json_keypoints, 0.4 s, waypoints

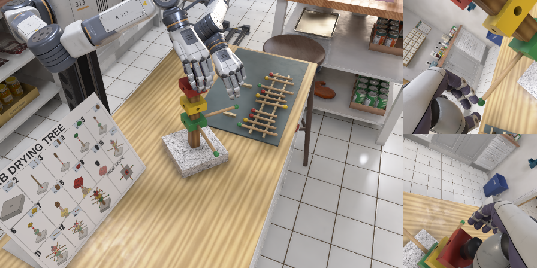R 677 -46 309, 0 0 -100, 99 -16 0, 75, tips 15 2 124, 20 91 125, 4 91 125, -13 92 122, -28 93 108. L 693 100 179, 41 6 -91, -79 52 -32, 12, tips 15 -34 123, 24 -62 125, 6 -60 125, -10 -40 66, -21 -39 59. Base. Camera 1229 -622 882, -48 52 -70, 73 68 1
{"right": {"points": [676.9, -45.6, 429.5, 630.3, -38.1, 309.4, 723.8, -53.4, 309.6], "thumb": [14.9, 1.6, 124.4], "index": [20.5, 91.2, 124.9], "middle": [4.2, 91.4, 125.5], "ring": [-12.5, 91.8, 121.7], "little": [-28.0, 93.3, 107.8]}, "left": {"points": [643.8, 92.4, 288.6, 680.2, 108.3, 174.3, 705.2, 91.8, 184.4], "thumb": [15.3, -34.4, 123.4], "index": [23.6, -61.5, 125.1], "middle": [5.8, -60.4, 124.6], "ring": [-9.8, -40.4, 65.6], "little": [-21.3, -39.5, 59.1]}, "base": [0.0, 0.0, 0.000]}

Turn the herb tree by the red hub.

{"right": {"points": [675.3, -46.6, 434.4, 630.2, -62.1, 314.6, 719.7, -31.0, 314.3], "thumb": [15.0, 1.4, 124.5], "index": [20.5, 91.3, 124.8], "middle": [4.3, 91.7, 125.3], "ring": [-12.5, 92.0, 121.7], "little": [-27.4, 93.3, 107.8]}, "left": {"points": [667.3, 145.1, 260.5, 701.3, 163.6, 146.2, 718.0, 143.7, 151.0], "thumb": [15.4, -40.0, 122.3], "index": [23.0, -58.3, 124.2], "middle": [5.8, -57.7, 123.9], "ring": [-9.8, -40.4, 63.5], "little": [-20.8, -39.4, 57.6]}}
